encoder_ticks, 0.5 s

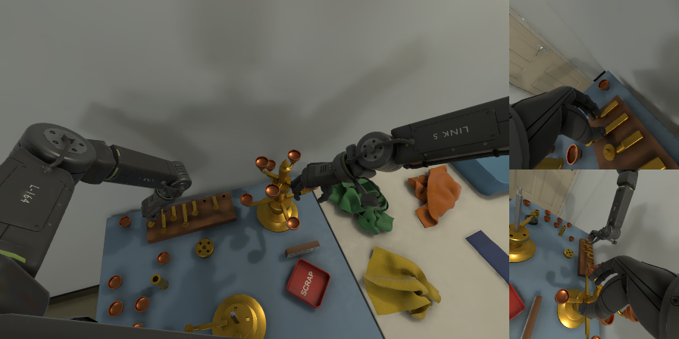R joints 114 35 -147 113 -34 12 117, 434 -100 288, 0 0 -100, 14 99 0, 40, tips 13 13 104, 20 66 106, 5 66 105, -9 34 56, -18 33 50. L joints 75 30 -137 70 -99 71 -15, 453 346 87, 0 0 -100, 39 -92 0, 18, tips 13 -24 105, 20 -54 105, 6 -55 106, -8 -34 55, -18 -33 50. Torso joints 931. Base. Head 5 53. Camera 129 7 792, 60 5 -80, 9 -100 0
3344,2443,374,3330,1660,2189,3378,40,13,13,104,20,66,106,5,66,105,-9,34,56,-18,33,50,2906,2389,494,2849,918,2850,1881,18,13,-24,105,20,-54,105,6,-55,106,-8,-34,55,-18,-33,50,931,0,0,2048,2105,2650

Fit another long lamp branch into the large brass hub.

3344,2443,374,3330,1660,2189,3378,40,13,13,104,20,66,106,5,66,105,-9,33,55,-18,33,50,2881,2374,494,2809,911,2833,1868,18,12,-25,105,20,-54,105,5,-54,106,-8,-34,55,-17,-33,49,931,0,0,2048,2104,2650
